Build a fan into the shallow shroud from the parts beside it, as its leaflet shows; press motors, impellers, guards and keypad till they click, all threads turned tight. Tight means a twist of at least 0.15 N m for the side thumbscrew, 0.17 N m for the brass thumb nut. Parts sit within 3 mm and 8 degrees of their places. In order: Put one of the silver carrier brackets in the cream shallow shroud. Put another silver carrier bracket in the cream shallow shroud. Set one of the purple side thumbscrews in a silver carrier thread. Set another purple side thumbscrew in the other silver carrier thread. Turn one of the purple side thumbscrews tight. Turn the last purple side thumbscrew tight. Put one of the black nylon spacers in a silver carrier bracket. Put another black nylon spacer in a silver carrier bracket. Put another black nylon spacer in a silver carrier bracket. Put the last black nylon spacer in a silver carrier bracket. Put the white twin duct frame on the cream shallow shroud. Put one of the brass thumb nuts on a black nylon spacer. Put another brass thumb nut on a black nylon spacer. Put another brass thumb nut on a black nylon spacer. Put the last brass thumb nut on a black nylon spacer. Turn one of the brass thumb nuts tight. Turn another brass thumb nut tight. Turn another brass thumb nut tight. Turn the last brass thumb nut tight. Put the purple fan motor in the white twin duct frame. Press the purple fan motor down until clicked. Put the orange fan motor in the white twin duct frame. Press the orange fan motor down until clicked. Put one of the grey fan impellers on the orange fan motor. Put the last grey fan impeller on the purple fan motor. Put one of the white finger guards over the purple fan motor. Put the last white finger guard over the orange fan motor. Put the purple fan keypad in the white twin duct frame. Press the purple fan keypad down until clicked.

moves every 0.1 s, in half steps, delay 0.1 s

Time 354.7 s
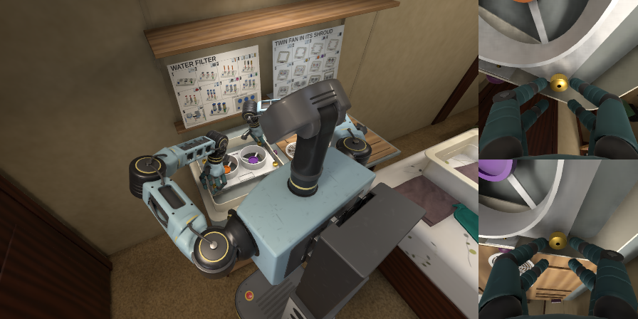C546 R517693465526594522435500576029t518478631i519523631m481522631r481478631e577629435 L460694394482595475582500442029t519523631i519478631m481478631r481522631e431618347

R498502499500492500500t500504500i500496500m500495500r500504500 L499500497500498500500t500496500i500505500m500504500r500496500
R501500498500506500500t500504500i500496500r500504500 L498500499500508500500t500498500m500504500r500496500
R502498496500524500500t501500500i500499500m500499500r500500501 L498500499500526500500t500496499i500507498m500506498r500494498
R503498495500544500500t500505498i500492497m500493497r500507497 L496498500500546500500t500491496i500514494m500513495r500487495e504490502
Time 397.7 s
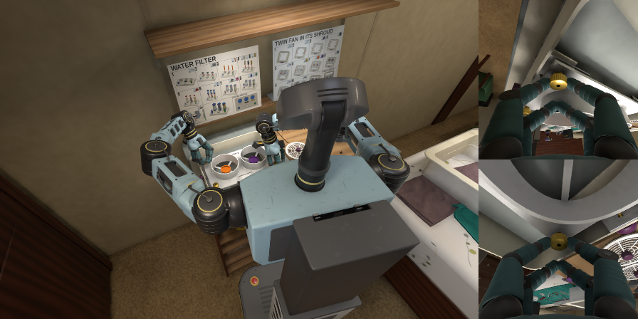C546 R533693424530594486542500591017t519484631i519518631m481506627r481495627e591631417 L450693433536588469565500576018t519517630i519483631m481493627r481505627e427626373

R495502482523640519500t499513495r500508496 L494500492508628504500
R491504483527638515500 L492500492516628505500e523478517
R489502487522638509500 L492500492526628503500
R486500495504640504500 L490502493534628498500
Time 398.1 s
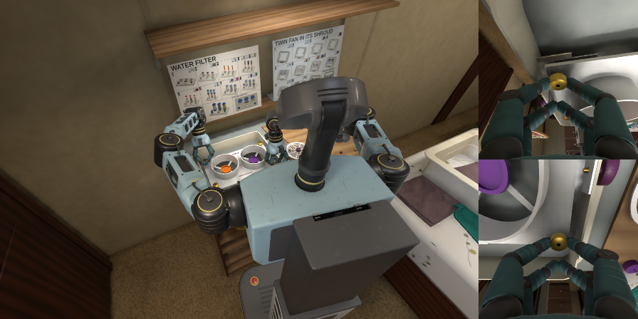C546 R531694422507598483595499532017t518484631i519518631m481506627r481495627e601633416 L448693432506591458599499512018t519516630i519483631m481493627r481505627e436626380

R486496501484640505500e532512492 L486502497534628492500
R490494507465640512500e545520486 L486502501525628489500
R493492512459638524500e569524476 L490500507508628496500
R497492512462638532500e588526465 L493498510496626506500i500521490
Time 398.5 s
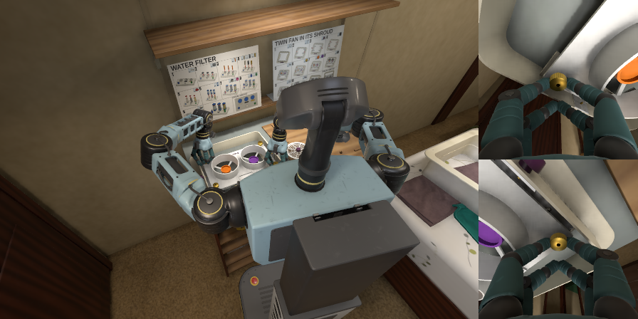C546 R528693423486596475588501453017t518484631i519517631m481506627r481495627e608635414 L445694432485596478581500441018t519516630i519483631m481493627r481505627e429621374

R499494510474640533500e598518455 L497496512491620514500
R500496508485636525500 L501496512493606514500
R500496506493630514500 L502498508497590510500
R500498504498614502500i500480492m500492497r500507496 L504498506500564504500
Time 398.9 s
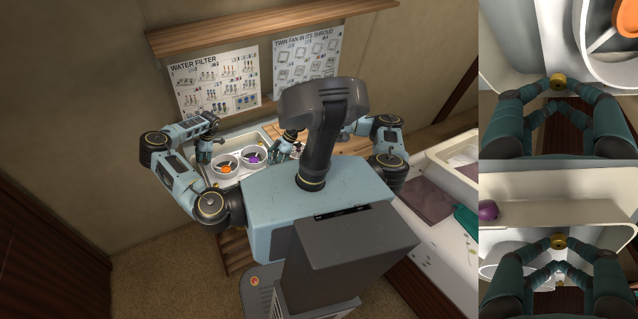C546 R527693425454588487527500404017t518484631i519517631m481506627r481495627e623638408 L443693434468594491526500403018t519517630i519483631m481493627r481505627e428619374

R500500504498598494500 L504498502500538502500
R500500502498570492500
R500500500500540494500
hold
